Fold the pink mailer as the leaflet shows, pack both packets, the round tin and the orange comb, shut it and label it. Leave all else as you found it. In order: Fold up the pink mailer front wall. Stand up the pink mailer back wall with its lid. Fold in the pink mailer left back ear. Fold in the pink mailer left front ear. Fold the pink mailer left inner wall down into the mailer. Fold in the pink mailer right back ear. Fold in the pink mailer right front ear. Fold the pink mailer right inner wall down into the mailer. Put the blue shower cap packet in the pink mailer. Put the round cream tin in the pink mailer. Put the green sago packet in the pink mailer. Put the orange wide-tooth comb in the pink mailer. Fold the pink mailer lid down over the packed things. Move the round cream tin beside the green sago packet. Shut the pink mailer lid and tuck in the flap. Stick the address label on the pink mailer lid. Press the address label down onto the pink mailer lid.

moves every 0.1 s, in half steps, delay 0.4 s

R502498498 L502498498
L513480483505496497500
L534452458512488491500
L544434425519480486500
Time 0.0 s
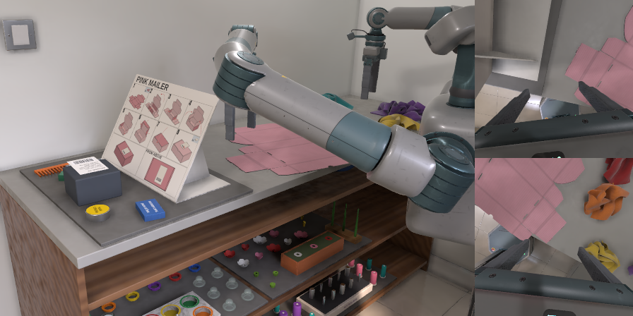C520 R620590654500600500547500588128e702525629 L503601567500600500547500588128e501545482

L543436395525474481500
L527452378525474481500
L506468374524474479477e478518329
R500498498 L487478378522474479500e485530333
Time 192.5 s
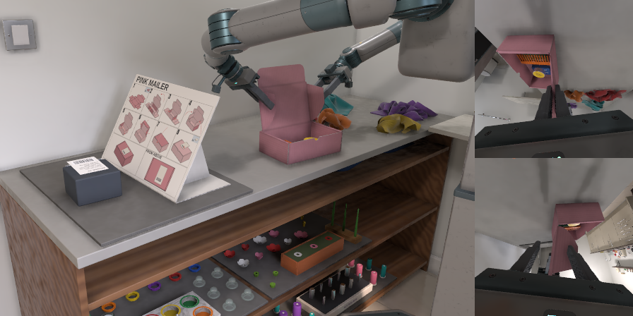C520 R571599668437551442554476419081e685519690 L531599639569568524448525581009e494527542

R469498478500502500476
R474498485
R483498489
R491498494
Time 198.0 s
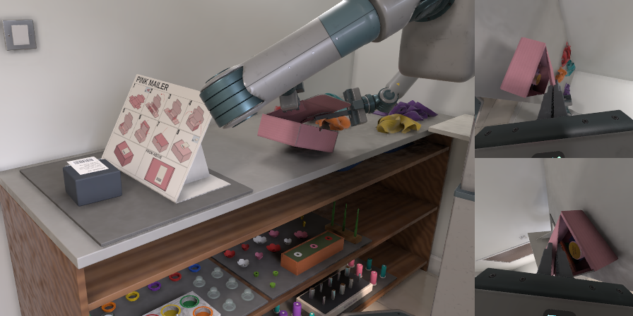C520 R570606639403520488523588458009e691540682 L549584602531548582491416553003e496551467

L628536594494522511500
L608544565495516507500
L557536527
L523518495
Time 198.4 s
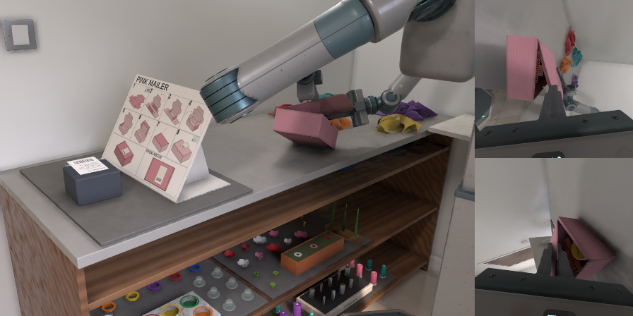C520 R572610647402521494522589461016e693539682 L565583607536557574504420560000e494554484

hold
hold
hold
hold
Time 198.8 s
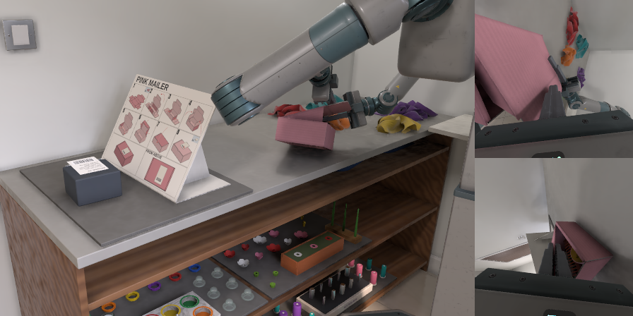C520 R570609640403522488525589461006e691541682 L580590618540561569512422561000e500562507

R500500500500500500500 L485474485512508499500
L470448463524516499500
L456436436532520497500
L451440414532522497500
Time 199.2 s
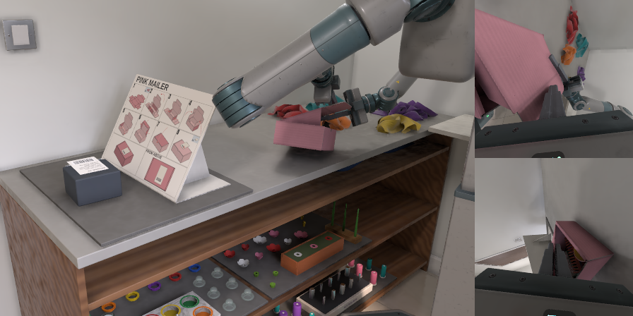C520 R570609640404526490528588461006e691539682 L581590617540560569513422561000e500563506

L453458402530522498500
L459472394530522498500e460394367
L468490396526518499500e468392384
L475502399524516497500e471388410
